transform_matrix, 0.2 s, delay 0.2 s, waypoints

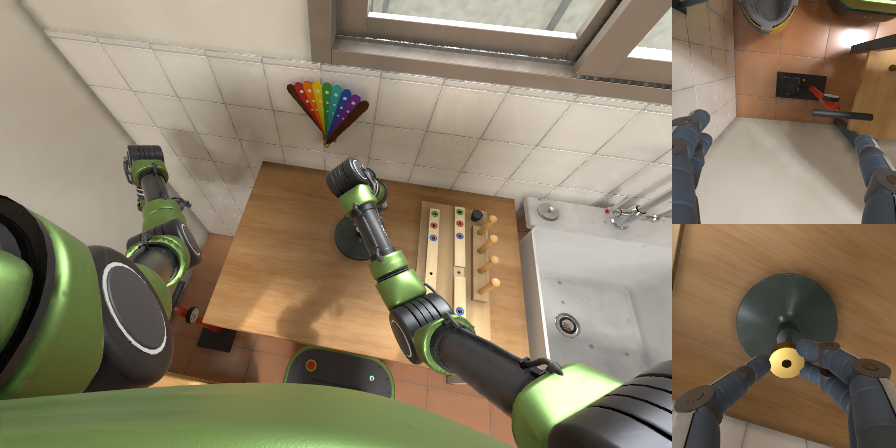R 538 9 126, -1 2 -100, -50 87 2, 23, tips 0 -20 145, 12 19 146, -12 21 146. L 443 594 63, 0 0 -100, -100 0 0, 126, tips 0 75 145, 12 -74 147, -12 -74 147. Camera 99 16 908, 46 9 -88, 19 -98 0
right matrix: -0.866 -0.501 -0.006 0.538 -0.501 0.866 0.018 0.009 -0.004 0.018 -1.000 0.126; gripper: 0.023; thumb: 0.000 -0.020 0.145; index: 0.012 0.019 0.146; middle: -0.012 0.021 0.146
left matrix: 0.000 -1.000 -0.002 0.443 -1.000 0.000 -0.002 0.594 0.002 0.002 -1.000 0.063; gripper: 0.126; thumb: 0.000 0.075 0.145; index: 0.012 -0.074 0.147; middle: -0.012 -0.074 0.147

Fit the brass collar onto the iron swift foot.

right matrix: -0.858 -0.514 -0.006 0.540 -0.514 0.858 0.018 0.011 -0.004 0.019 -1.000 0.124; gripper: 0.009; thumb: 0.000 -0.010 0.142; index: 0.012 0.012 0.143; middle: -0.012 0.011 0.143
left matrix: -0.002 -1.000 -0.001 0.442 -1.000 0.002 -0.002 0.594 0.002 0.001 -1.000 0.063
